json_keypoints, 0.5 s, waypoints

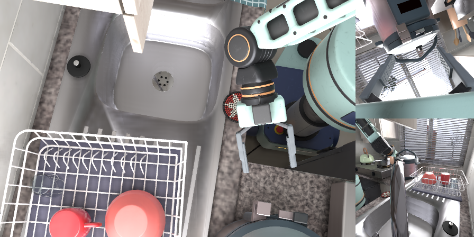R 379 -344 280, 86 34 -37, -26 94 23, 80. Camera 489 -505 988, -23 -4 -97, -17 98 0
{"arm": {"points": [275.2, -384.2, 325.3, 392.0, -390.7, 268.7, 365.7, -297.1, 291.9]}}

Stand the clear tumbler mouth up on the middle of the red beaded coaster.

{"arm": {"points": [311.5, -542.9, 305.2, 407.8, -604.4, 243.2, 427.3, -507.4, 258.0]}}
